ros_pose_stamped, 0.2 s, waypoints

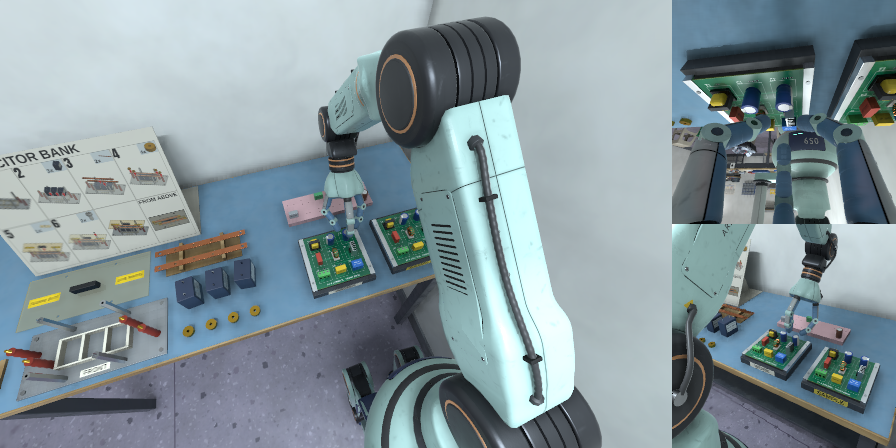R 389 60 896, -53 5 -85, -50 -82 26, 35, tips 0 -26 147, 22 13 147, -22 13 147. Base. Camera 41 191 1489, 52 -15 -84, -28 -96 0
pose: {position: {x: 0.3890, y: 0.0601, z: 0.8960}, orientation: {x: 0.915, y: -0.291, z: -0.272, w: 0.057}}
gripper: {position: 0.0354}
thumb: {thumb_x: 0.0000, thumb_y: -0.0259, thumb_z: 0.1465}
index: {index_x: 0.0219, index_y: 0.0129, index_z: 0.1469}
middle: {middle_x: -0.0225, middle_y: 0.0128, middle_z: 0.1466}
base: {forward: 0.0000, left: 0.0000, turn_left: 0.000}

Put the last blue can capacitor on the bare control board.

pose: {position: {x: 0.3890, y: 0.0601, z: 0.9085}, orientation: {x: 0.915, y: -0.291, z: -0.273, w: 0.057}}
thumb: {thumb_x: 0.0000, thumb_y: -0.0252, thumb_z: 0.1465}
index: {index_x: 0.0220, index_y: 0.0128, index_z: 0.1468}
middle: {middle_x: -0.0222, middle_y: 0.0125, middle_z: 0.1460}
